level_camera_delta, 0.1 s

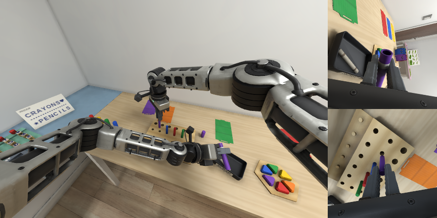R -23 380 388, 0 100 1, -48 -1 88, 10. L 237 404 222, 94 28 19, 33 -84 -44, 17. Base. Head 5 40. Camera 515, 0 65 76, 100 0 0

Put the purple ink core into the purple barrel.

R500478500500500500490 L466499518517497506483 B500500500
